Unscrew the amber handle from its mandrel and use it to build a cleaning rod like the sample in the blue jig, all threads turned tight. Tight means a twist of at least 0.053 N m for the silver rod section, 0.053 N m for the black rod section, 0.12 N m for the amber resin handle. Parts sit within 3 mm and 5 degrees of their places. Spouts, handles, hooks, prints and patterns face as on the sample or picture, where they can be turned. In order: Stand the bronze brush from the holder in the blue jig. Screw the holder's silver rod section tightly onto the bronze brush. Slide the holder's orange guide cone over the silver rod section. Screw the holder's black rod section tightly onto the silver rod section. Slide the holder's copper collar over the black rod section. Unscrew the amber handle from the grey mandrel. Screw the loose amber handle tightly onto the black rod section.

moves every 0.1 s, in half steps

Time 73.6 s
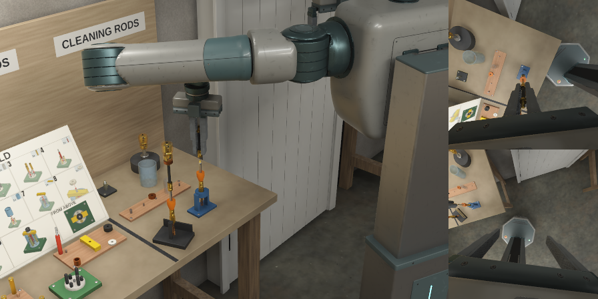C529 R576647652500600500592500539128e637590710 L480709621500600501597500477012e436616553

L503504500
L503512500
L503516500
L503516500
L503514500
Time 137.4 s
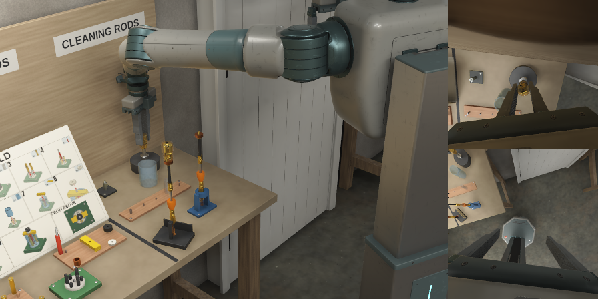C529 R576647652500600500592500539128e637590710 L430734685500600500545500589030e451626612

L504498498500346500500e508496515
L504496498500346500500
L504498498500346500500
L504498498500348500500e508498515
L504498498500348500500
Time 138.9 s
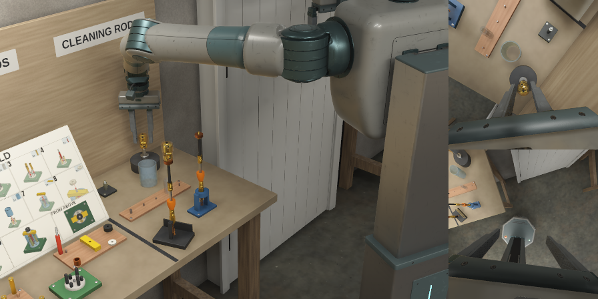C529 R576647652500600500592500539128e637590710 L430734685500600500400500500040e452622614

L503496497500582500500e503512503
L503496497500620500500
L501496499500638500500e504514504
L503498497500648500500
L503496500500650500500
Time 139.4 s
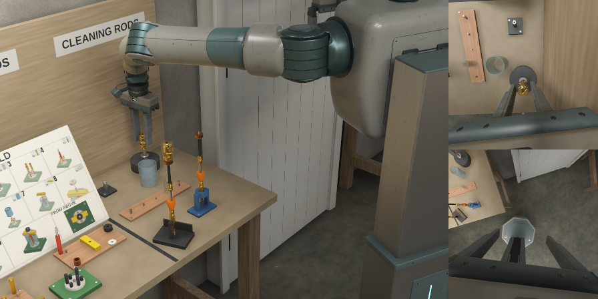C529 R576647652500600500592500539128e637590710 L430734685500600500426500567040e451624613

L504496498500652500500e504512504
L503496500500652500500
L503496497500654500500
L503498497500654500500
L503498497500652500500e504514501
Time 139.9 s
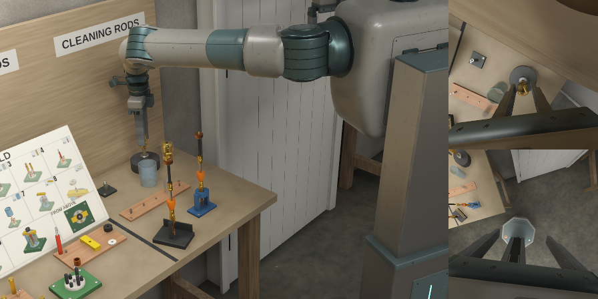C529 R576647652500600500592500539128e637590710 L430734685500600500521500598040e451626612

L501498499500652500500
L501496499501652501500
L503496500501652501500e503510506
L504496498500654500500
L504496498500654500500
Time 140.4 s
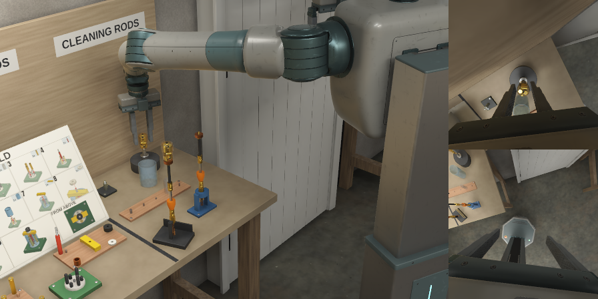C529 R576647652500600500592500539128e637590710 L430734685500600500591500542040e450627611

L504496498500654500500e505514507
L503498497500652500500
L503498500501652501500e505508507
L501498499501648501500
L503496497501630501500
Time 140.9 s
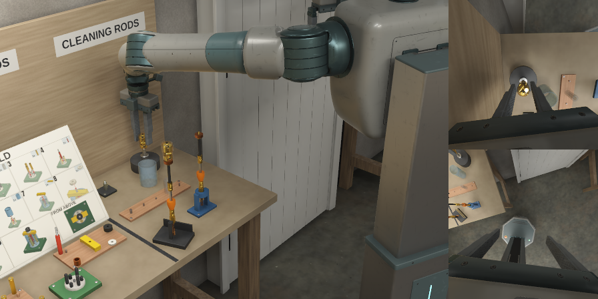C529 R576647652500600500592500539128e637590710 L430734685500600500582500442040e450629610

L503496497500604500500
L504496498500566500500
hold
L503496500499514501500
L503496500500506500485
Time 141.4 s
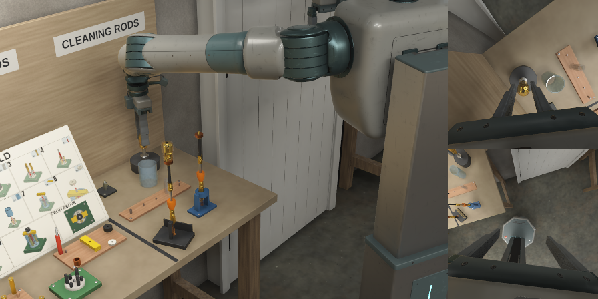C529 R576647652500600500592500539128e637590710 L430734685500600500538500407040e450630610

hold
L503498497501500501500
hold
hold
hold
hold
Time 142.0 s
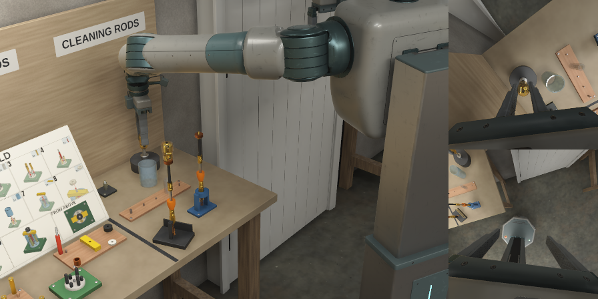C529 R576647652500600500592500539128e637590710 L430734685500600500537500407030e450630610

L501498499500462500500e508498510
L501498499500422500500
L501498499500384500500
L503498497500364500500e505500510
L503498497500354500500
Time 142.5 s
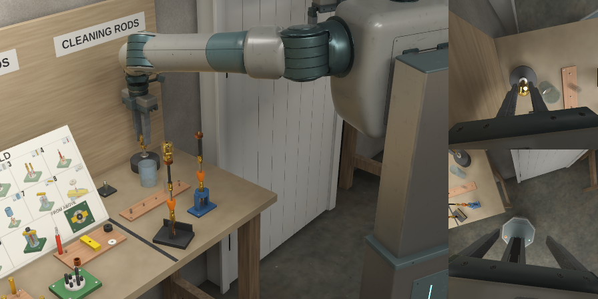C529 R576647652500600500592500539128e637590710 L430734685500600500571500430030e450629610

L503498497500350500500
L503498497500348500500e506496514
L503498497500348500500
L503498497499348501500
L504498498499348501500
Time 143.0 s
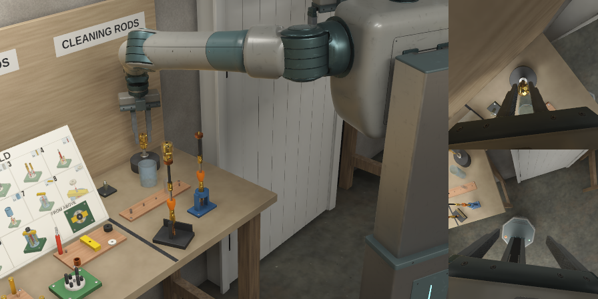C529 R576647652500600500592500539128e637590710 L430734685500600500597500524030e450627611

L504498498500346500500e508494512
L504498498500346500500
L504498498500346500500
L504498498500348500500
L504498498500348500500e508496515
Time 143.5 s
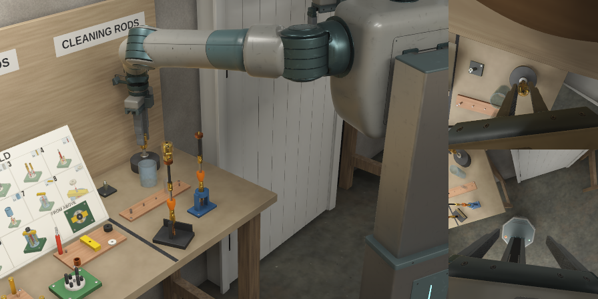C529 R576647652500600500592500539128e637590710 L430734685500600500518500598030e451626612

L504498498500348500500
L504498498500346500500
L504498498500346500500e509492517
L504498498500346500500
L504498498500352500500
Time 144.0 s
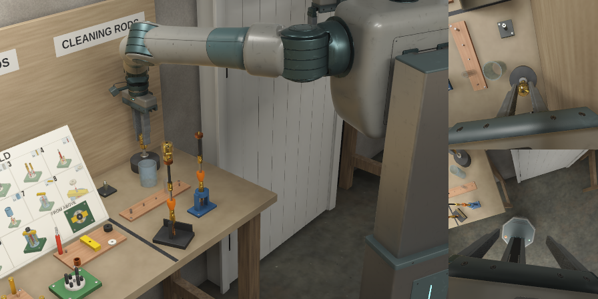C529 R576647652500600500592500539128e637590710 L430733685500600500424500565030e451623613

L504498498500370500500
L504498498500396500510
L504498498500434500500
hold
L501496499500486500500
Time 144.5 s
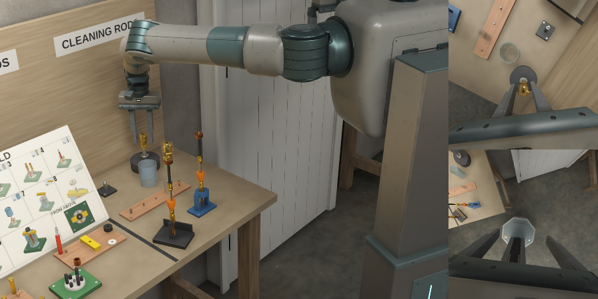C529 R576647652500600500592500539128e637590710 L430734685500600500400500505040e451623614

hold
hold
hold
L503496500500540500500e508502510
L503496500500582500500
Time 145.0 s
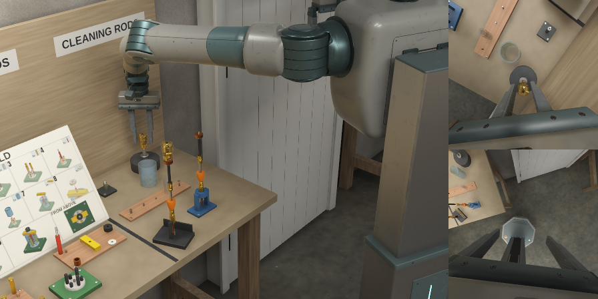C529 R576647652500600500592500539128e637590710 L430734685500600500400500506040e451623614

L503496500500620500500
L504496498500638500500
L503496497500648500500e503514500
L503496497500652500500
L503496497500652500500
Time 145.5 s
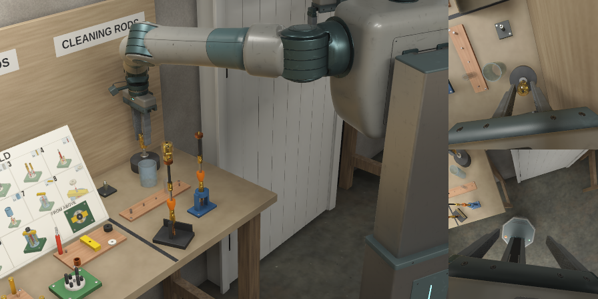C529 R576647652500600500592500539128e637590710 L430733685500600500443500582040e451624613

L504498498500652500500e504514504
L504498498500652500500
L501496499500652500500
L503496497500652500500
L503496497500654500500e503514503
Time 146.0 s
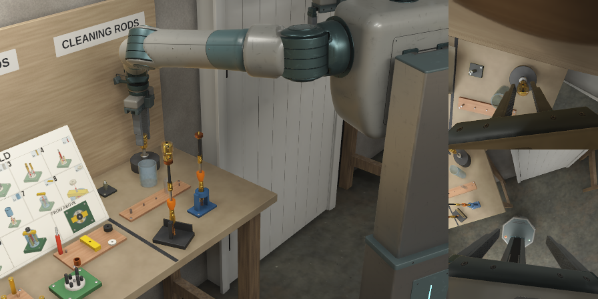C529 R576647652500600500592500539128e637590710 L430733685500600500542500591040e451626612

L503498497500654500500
L504498498500654500500
L503498500500652500500e507508507
L503496500500652500500
L503496500501652501500
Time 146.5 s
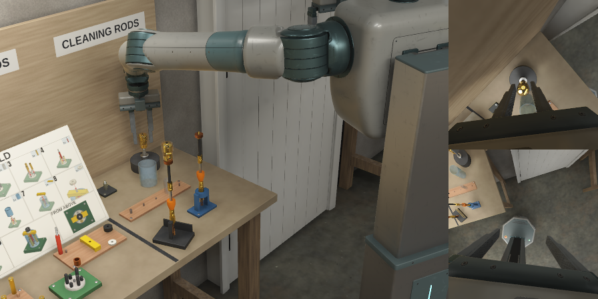C529 R576647652500600500592500539128e637589710 L430734685500600500598500520040e450628611

L504496498501654501500
L503498497500654500500e504512504
L503498497500650500500
L501496499500630500500
L503496500500602500500
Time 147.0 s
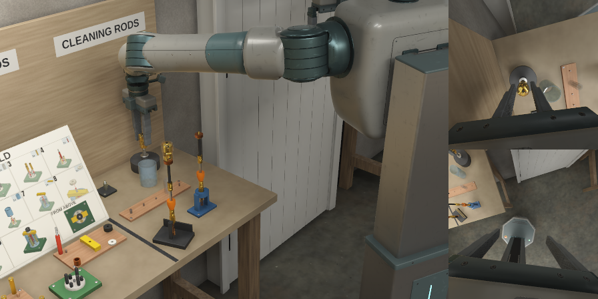C529 R576647652500600500592500539128e637590710 L430734685500600500567500426040e450629610

L503496500500566500500
hold
hold
L503496497501504501485
hold
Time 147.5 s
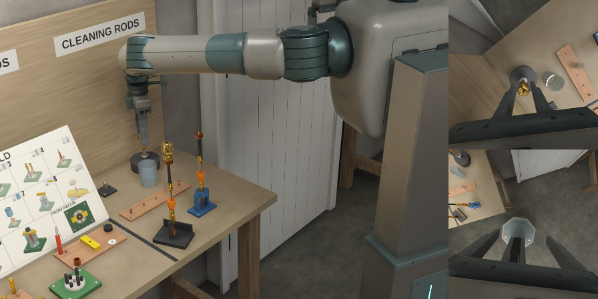C529 R576647652500600500592500539128e637590710 L430734685500600500535500406039e450630610

hold
hold
hold
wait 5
L503496497500460500500e506496511
L503496497500416500500
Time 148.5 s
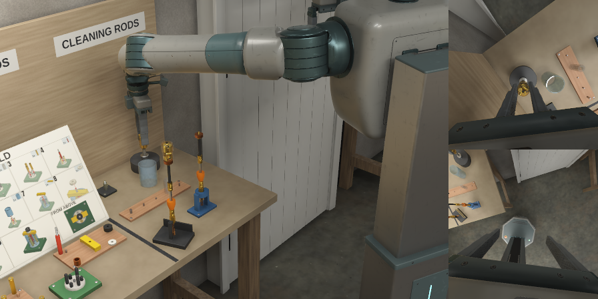C529 R576647652500600500592500539128e637590710 L430734685500600500539500408030e450630610

L503496497500380500500
L503496497500360500500e506496511
L503496497500352500500
L503496497499350501500
L503496497499348501500
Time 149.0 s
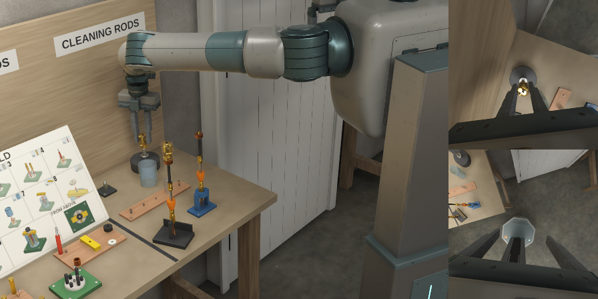C529 R576647652500600500592500539128e637589710 L430733685500600500599500483030e450628610

L503496497499348501500e508498515
L504496496500346500500
L504496496500346500500
L504496496500348500500e506492514
L504496496500348500500
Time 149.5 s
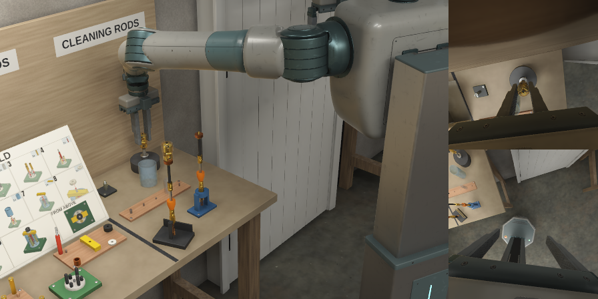C529 R576647652500600500592500539128e637590710 L430733685500600500564500577030e450627611

L504496496500348500500
L504496496500346500500
L504496496500346500500e506498517
L504496496500348500500
L504496496500348500500
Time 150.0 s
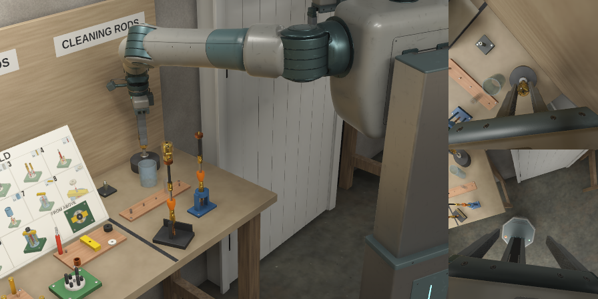C529 R576647652500600500592500539128e637590710 L430733685500600500466500594030e451625612

L503496497500348500500e509492517
L503496497500346500500
L503496497500350500500
L503496497500370500500
L503496497500396500510e508498515
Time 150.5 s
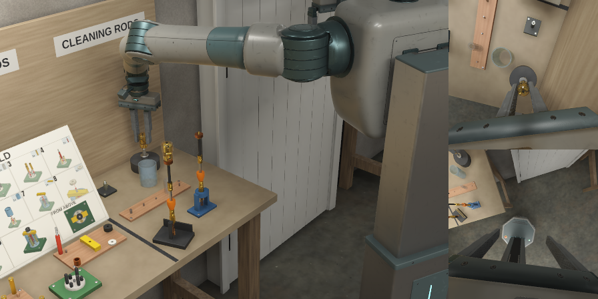C529 R576647652500600500592500539128e637589710 L430733685500600500403500524031e451623613

L503496497500434500500
hold
L506496500500486500500
hold
hold
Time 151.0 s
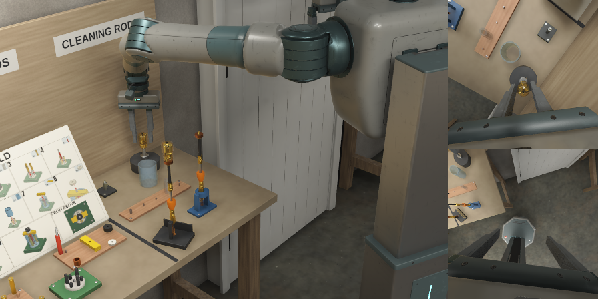C529 R576647652500600500592500539128e637590710 L430733685500600500400500502040e451622614

hold
hold
L503496497500542500500
L503496497500582500500
L503496497500620500500e501518501
L501498499500638500500
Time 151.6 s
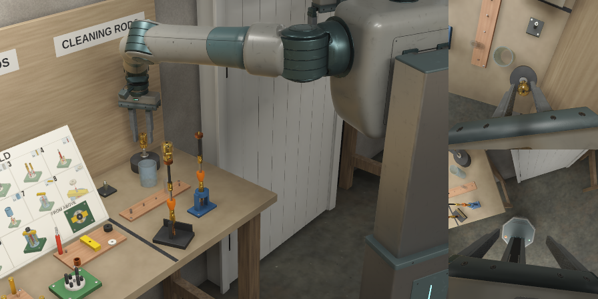C529 R576647652500600500592500539128e637590710 L430733685500600500406500535040e451623613

L503496500500648500500e504514501
L501496499500650500500
L504496498500652500500
L503498497500652500500e504512504
L503498497500652500500
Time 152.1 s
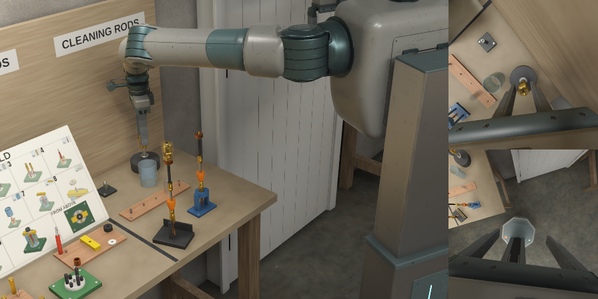C529 R576647652500600500592500539128e637590710 L430733685500600500480500598040e451625612

L501496499500652500500
L504496498500654500500
L504496498500654500500e504510504
L503498497500654500500
L503498497500652500500
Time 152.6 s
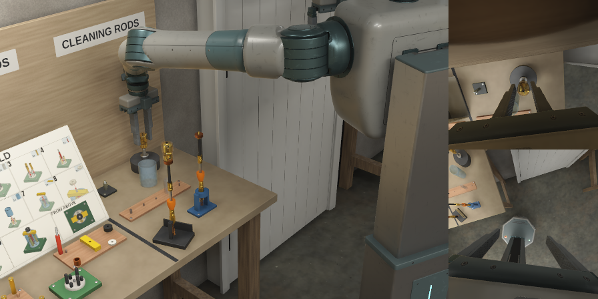C529 R576647652500600500592500539128e637590710 L430733685500600500575500566040e450627611

L503496500500652500500
L501496499501652501500e503510503
L503496500501652501500
L504496498501654501500
L504498498500654500500e506508505
